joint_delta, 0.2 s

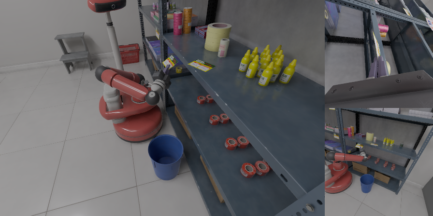R joints 139 54 84 103 55 95 -33, 228 -320 752, 61 71 35, -49 0 87, 0. Torso joints 69. Camera -3 -1126 1172, 17 73 -66, 97 -26 -4

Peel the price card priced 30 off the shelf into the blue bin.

R499500498498495502499501
